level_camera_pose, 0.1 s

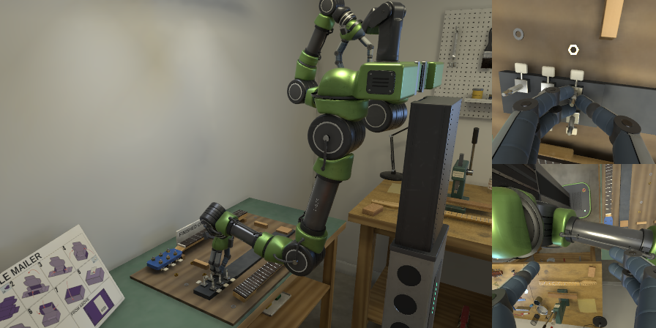R 401 26 1471, 12 98 -13, -82 17 55, 90, tips 0 -54 146, 12 53 147, -12 53 147. L -93 759 1267, -11 99 -7, 55 12 83, 0, tips 0 10 145, 12 -9 147, -12 -4 145. Base. Camera 1672, 0 27 96, 100 -1 0
R600506618512598487418517555090t500500500i500500500m500500500 L477690567489599493555512583000t500500500i500500500m500500500 B500500500

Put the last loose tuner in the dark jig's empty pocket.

L477690567489599493555512583007t500504499i500496499m500495500
